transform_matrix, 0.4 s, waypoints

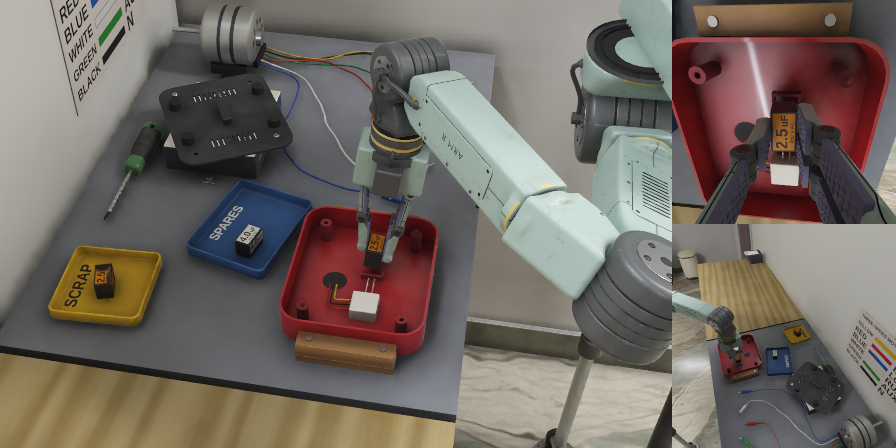R 535 41 67, 13 7 -99, -96 27 -10, 21. Base. Camera 659 885 886, -6 -73 -68, -100 8 0
matrix: -0.261 -0.957 0.125 0.535 -0.960 0.271 0.073 0.041 -0.104 -0.101 -0.989 0.067; gripper: 0.021
base: 0.000 0.000 0.000

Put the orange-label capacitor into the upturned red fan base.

matrix: -0.260 -0.957 0.125 0.536 -0.960 0.271 0.073 0.042 -0.104 -0.101 -0.989 0.060; gripper: 0.000
